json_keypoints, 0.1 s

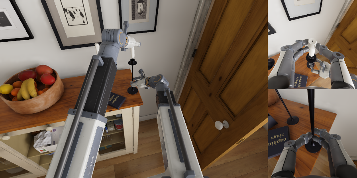R 702 -183 1022, 73 43 -53, 52 -86 1, 0, tips 0 -8 144, 12 9 147, -12 7 145. L 703 -177 1295, 73 -46 -51, -53 -85 0, 14, tips 0 16 145, 12 -16 146, -12 -15 146. Camera 40 -21 1648, 68 -17 -71, -24 -97 0
{"right": {"points": [614.5, -234.4, 1086.2, 696.6, -174.0, 1022.0, 706.9, -191.2, 1022.3], "thumb": [0.0, -8.1, 144.5], "index": [11.5, 9.2, 146.7], "middle": [-11.5, 7.3, 145.5]}, "left": {"points": [615.6, -122.4, 1356.4, 693.7, -191.6, 1294.9, 711.8, -162.8, 1294.7], "thumb": [0.0, 15.7, 144.7], "index": [11.5, -15.5, 146.4], "middle": [-11.5, -15.3, 146.2]}}

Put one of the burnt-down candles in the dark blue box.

{"right": {"points": [614.3, -234.5, 1086.3, 696.5, -174.1, 1022.3, 706.8, -191.2, 1022.6], "thumb": [0.0, -1.6, 142.0], "index": [11.5, 2.7, 144.2], "middle": [-11.5, 2.8, 144.5]}, "left": {"points": [615.7, -115.3, 1355.0, 696.7, -178.0, 1291.7, 707.2, -161.0, 1291.5], "thumb": [0.0, 0.9, 137.9], "index": [11.5, -2.5, 141.6], "middle": [-11.5, -2.4, 141.5]}}
